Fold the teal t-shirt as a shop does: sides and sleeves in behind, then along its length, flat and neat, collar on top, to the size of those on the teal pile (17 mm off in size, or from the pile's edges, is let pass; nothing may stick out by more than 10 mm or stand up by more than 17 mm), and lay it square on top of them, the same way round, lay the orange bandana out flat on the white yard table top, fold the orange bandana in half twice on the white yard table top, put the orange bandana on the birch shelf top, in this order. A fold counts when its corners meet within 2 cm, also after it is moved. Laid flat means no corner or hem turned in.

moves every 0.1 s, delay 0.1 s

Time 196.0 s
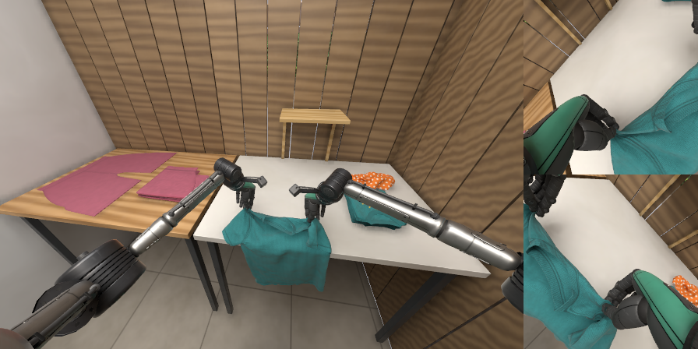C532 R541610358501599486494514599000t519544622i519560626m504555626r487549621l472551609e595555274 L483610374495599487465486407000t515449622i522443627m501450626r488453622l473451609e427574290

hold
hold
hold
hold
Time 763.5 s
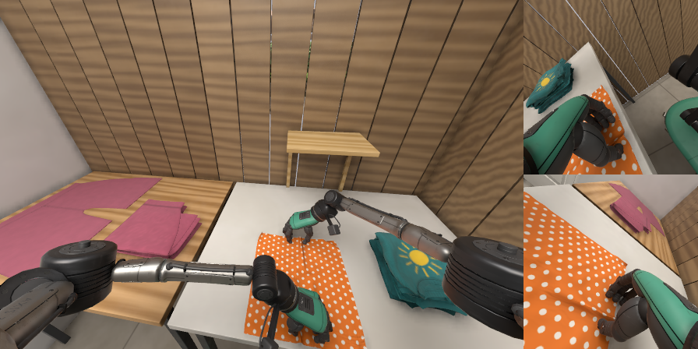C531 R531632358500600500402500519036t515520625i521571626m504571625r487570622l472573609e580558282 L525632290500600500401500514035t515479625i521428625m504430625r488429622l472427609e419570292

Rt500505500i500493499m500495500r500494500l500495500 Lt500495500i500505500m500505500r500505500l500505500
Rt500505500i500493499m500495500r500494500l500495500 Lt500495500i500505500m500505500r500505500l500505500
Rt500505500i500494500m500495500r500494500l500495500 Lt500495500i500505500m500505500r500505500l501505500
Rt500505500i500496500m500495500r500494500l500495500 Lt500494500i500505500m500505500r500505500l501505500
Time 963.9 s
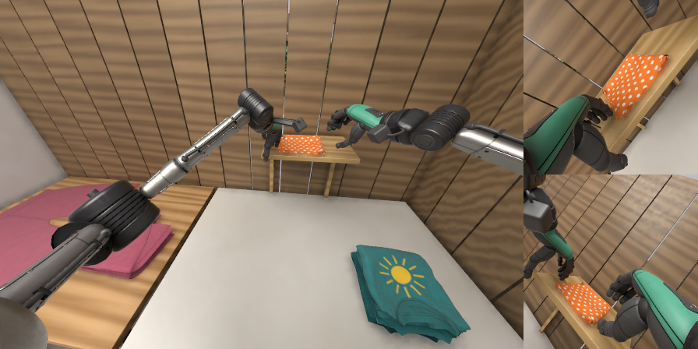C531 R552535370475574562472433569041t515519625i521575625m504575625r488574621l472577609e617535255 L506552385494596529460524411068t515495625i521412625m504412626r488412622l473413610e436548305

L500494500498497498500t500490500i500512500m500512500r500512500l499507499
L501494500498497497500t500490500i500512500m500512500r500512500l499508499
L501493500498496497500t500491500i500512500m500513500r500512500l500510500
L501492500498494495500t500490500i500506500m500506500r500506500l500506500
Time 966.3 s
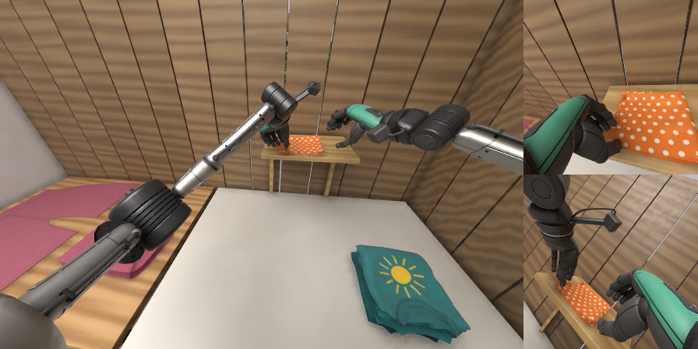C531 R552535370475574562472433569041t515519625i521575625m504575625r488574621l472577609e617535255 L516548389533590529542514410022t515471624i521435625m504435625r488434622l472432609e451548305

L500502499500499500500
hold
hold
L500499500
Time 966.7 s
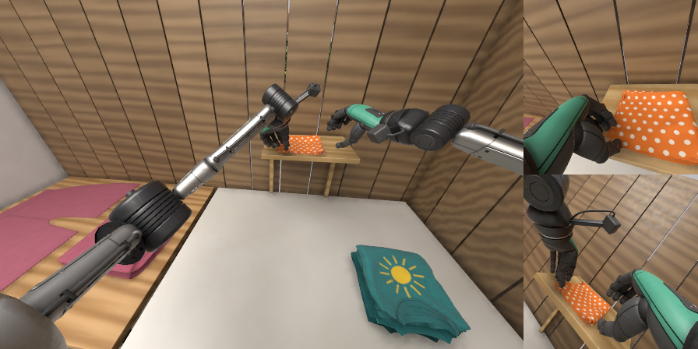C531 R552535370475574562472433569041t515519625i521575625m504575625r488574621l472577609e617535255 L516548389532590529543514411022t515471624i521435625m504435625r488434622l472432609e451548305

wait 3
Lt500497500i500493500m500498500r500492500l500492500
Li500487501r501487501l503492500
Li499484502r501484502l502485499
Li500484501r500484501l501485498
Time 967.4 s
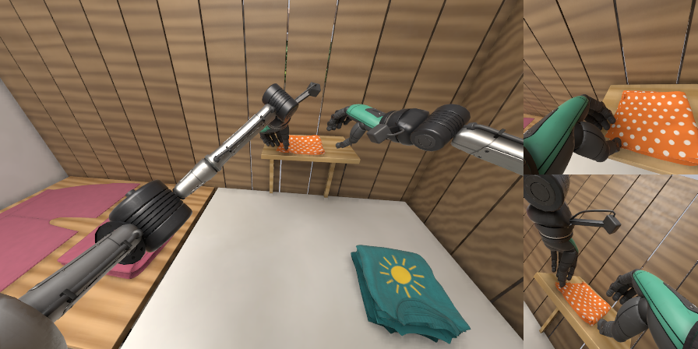C531 R552535370475574562472433569041t515519625i521575625m504575625r488574621l472577609e617535255 L516548389532590529543514411025t515469624i521426626m504433625r488424623l474424609e451548305

Li500483499r499484500l499486497
Li501483498r499484499l498486496
Li501485498r499484498l497487495
Li500490498r499484496l497487495
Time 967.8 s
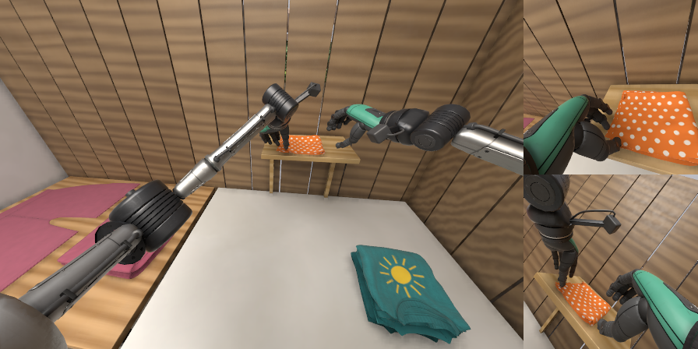C531 R552535370475574562472433569041t515519625i521575625m504575625r488574621l472577609e617535255 L516548389532590529543514411035t515469624i521404625m504433625r487404623l472405606e451548305

Li500493499r499484495l497488494
Li500494499r499484494l497489493
Li500495499r499487495l497490493
Li501493498r499490496
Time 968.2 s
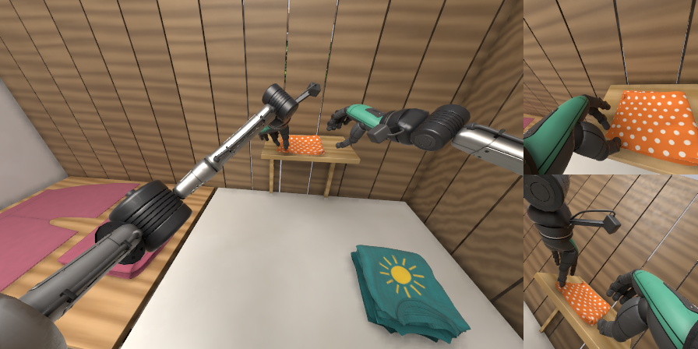C531 R552535370475574562472433569041t515519625i521575625m504575625r488574621l472577609e617535255 L516548389532590529543514411041t515469624i521393624m504433625r486383617l469390598e451548305

Lr499493497
Li500496498r499494497
L500501500i500498499
L500502500501500500500r500498499
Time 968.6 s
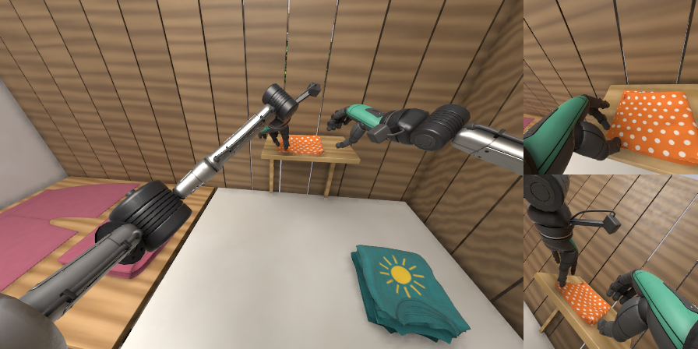C531 R552535370475574562472433569041t515519625i521575625m504575625r488574621l472577609e617535255 L516548389532590529543514411042t515469624i522390622m504433625r485373613l467385594e451548305

L500503499
L500503499
L500503500
L500504500500501500500
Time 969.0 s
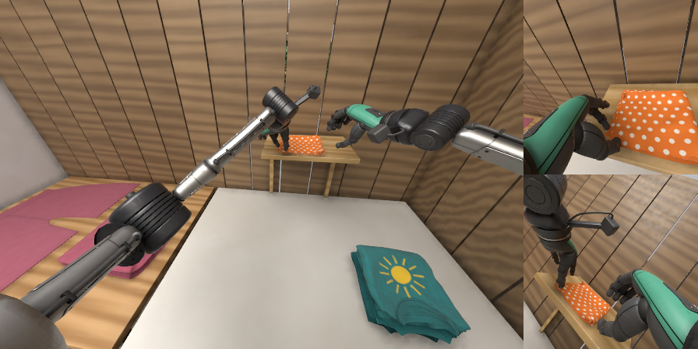C531 R552535370475574562472433569041t515519625i521575625m504575625r488574621l472577609e617535255 L516550389532590530543515411043t515469624i522389622m504433625r485372612l467385594e451549305

L500504500
L500503499
L499502500
L499502500501500500500
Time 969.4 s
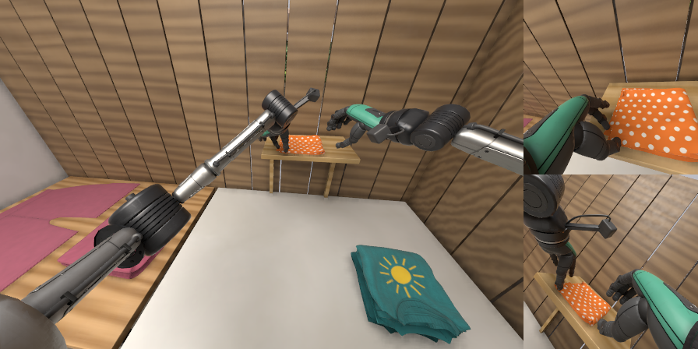C531 R552535370475574562472433569041t515519625i521575625m504575625r488574621l472577609e617535255 L516551389533590530542515411043t515469624i522389622m504433625r485372612l467385594e451550304

L500502500
hold
Lt501500499
L500502500t502498498
Lt502499498
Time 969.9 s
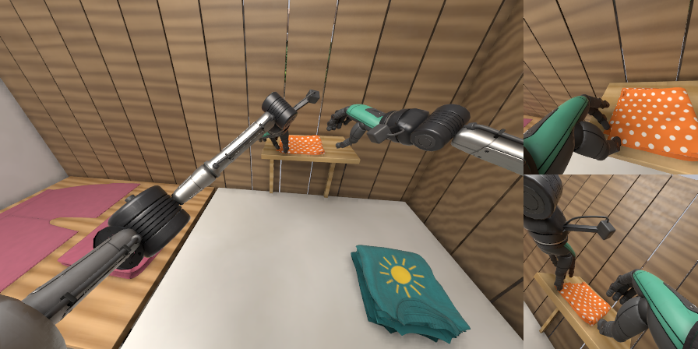C531 R552535370475574562472433569041t515519625i521575625m504575625r488574621l472577609e617535255 L516552389533589531542515411042t515468624i522389622m504433625r485372612l467385594e450551304

Lt502498498
Lt499502501
L500500500t498502502m499500501
hold
L500500500499500500500m498499501
L499501500497500499500t500502501
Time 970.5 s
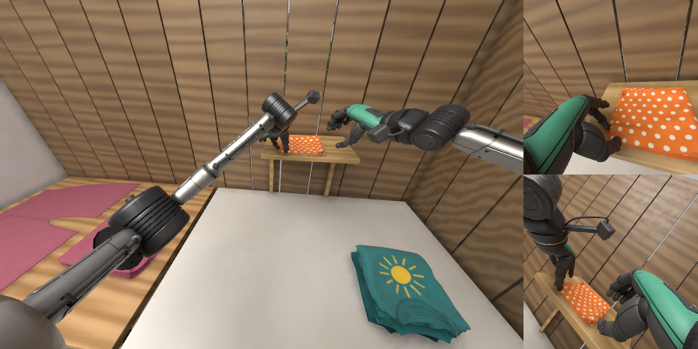C531 R552535370475574562472433569041t515519625i521575625m504575625r488574621l472577609e617535255 L516552389533589531542516411042t516468624i522389622m504433625r485372612l467385594e450551304

L499502501496500499500m499499501
L499502501497500499500t500501500m500499500
L499503501498500499500t500499500m501500500
Lm502499500
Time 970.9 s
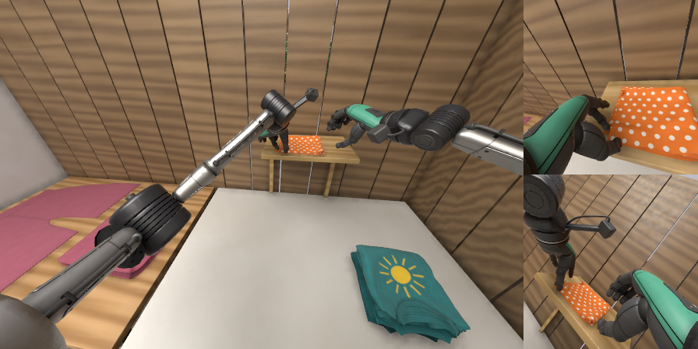C531 R552535370475574562472433569041t515519625i521575625m504575625r488574621l472577609e617535256 L516552389533590528542512410044t516470624i522389622m503433625r485372612l467385594e451550305

L500502500
Lm502499501
Lt500498498m501499501
Lt502480495m499499501
Lt503479495m497499502
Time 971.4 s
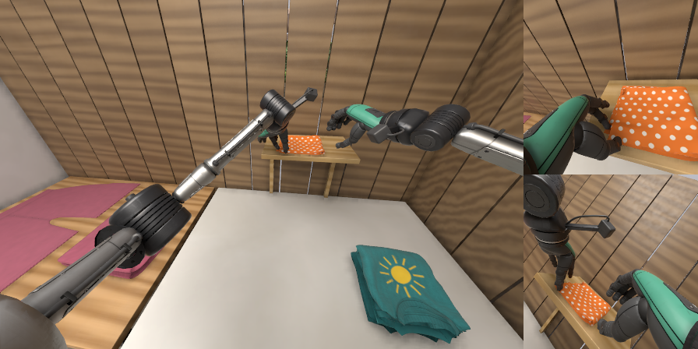C531 R552535370475574562472433569041t515519625i521575625m504575625r488574621l472577609e617535256 L516552389534590527542511410042t516468624i522389622m506433625r485372612l467385594e451550304

Lm496499501
Lt501493498m496500501
hold
hold
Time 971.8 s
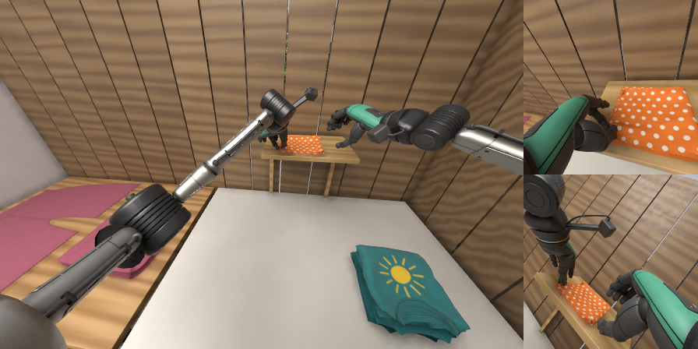C531 R552535370475574562472433569041t515519625i521575625m504575625r488574621l472577609e617535256 L516551389534590527542511410022t519447619i522389622m502432626r485372612l467385594e451550305

Lm501500500
Lm503500499
Lm504500499
Lm504499499
Lm503499501
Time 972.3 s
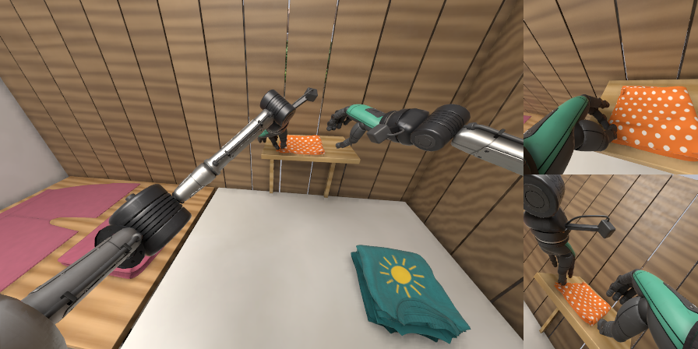C531 R552535370475574562472433569041t515519625i521575625m504575625r488574621l472577609e617535255 L516552389534590527542511410021t519447619i522389622m505433624r485372612l467385594e451550304

Lm501498502
Lm497498503
Lm496498503
L500498501m496498502
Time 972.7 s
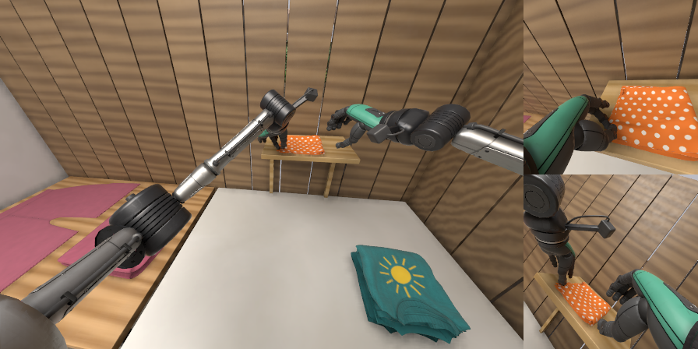C531 R552534370475574562472433569041t515519625i521575625m504575625r488574621l472577609e617535256 L516552389534590527542511410022t519447619i522389622m506432626r485372612l467385594e451550305

L499496501m496499501
L499493501m496499500
L500490500m499501498
L500489499m502501498
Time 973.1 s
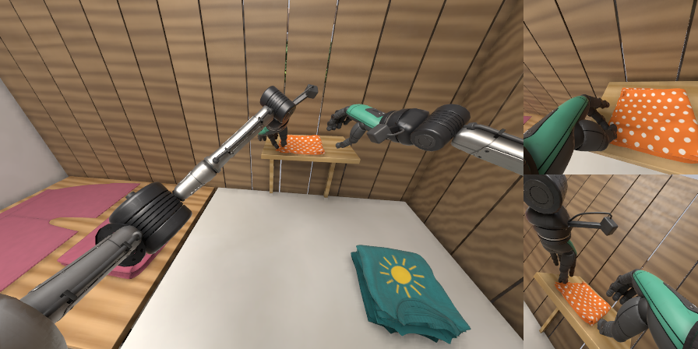C531 R552535370475574562472433569041t515519625i521575625m504575625r488574621l472577609e617535255 L516550389534590527542511410022t519447619i522389622m501431627r485372612l467385594e451549304

L500490499m503501499
hold
Lm501500500
hold
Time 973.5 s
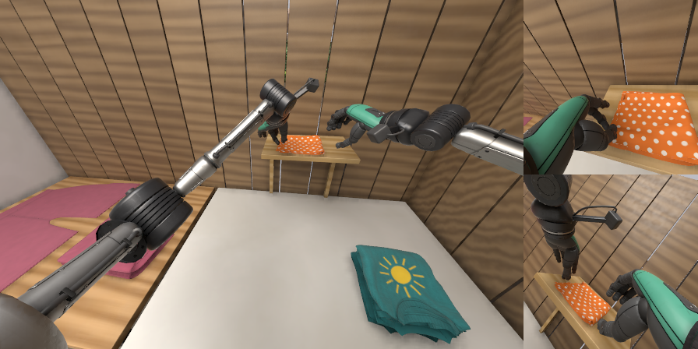C531 R552535370475574562472433569041t515519625i521575625m504575625r488574621l472577609e617535255 L516547389534590527542511410021t519447619i522389622m504433625r485372612l467385594e452547305

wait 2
Rt505502500i500504501 L500499500
Rt528515498i501519499m500513503r499505501l500501500
Rt548537486i503542492m500538501r498520501l497510499
Rt547556469i505559475m500560490r497542496l493524494
Rt521564456i504544477m500558479r496554484l491533486
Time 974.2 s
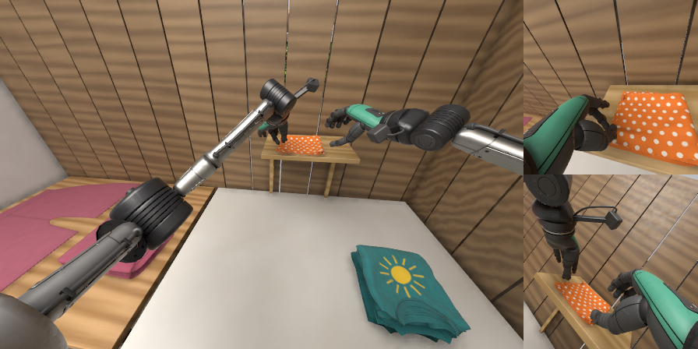C531 R552535370475574562472433569045t543533623i522595624m504590629r487582623l472579609e617535255 L516547389534590527542511410021t519447619i522389622m504433625r485372612l467385594e452547305

Rt494552461i502521485m501534482r497543481l492533480
Rt486530477i501508492m501514489l495519486
Rt491511492i501503497m500502498
Rt497497506i502495505m500480512r500492506l500499500
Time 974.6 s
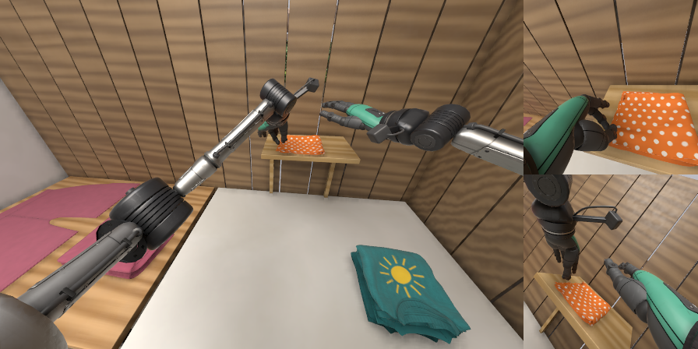C531 R552535370475574562472433569028t562600576i526639602m504647609r483637605l462618591e617535255 L516547389534590527542511410021t519447619i522389622m504433625r485372612l467385594e452547305

Rt493488514i503486513m500424514r503452517l502481512
Rt484482517i502473519m501398476r506408494l511437509
Rt478480515i501480513m501421443r506413453l516422477
Rt482490506i500487507m501468444r505450442l512444455
